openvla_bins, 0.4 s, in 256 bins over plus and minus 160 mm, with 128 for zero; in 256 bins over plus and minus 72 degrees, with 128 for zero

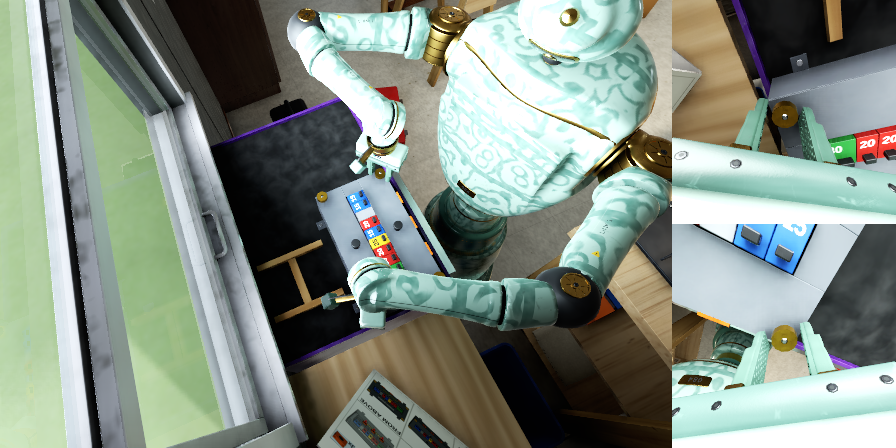R 112 -130 937, 8 40 91, -88 -41 25, 36. L 83 183 805, 9 39 92, 10 -92 38, 35. Base. Camera 907, -8 -40 -91

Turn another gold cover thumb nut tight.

128 128 128 121 91 45 84 128 127 128 119 92 45 82 128 128 128
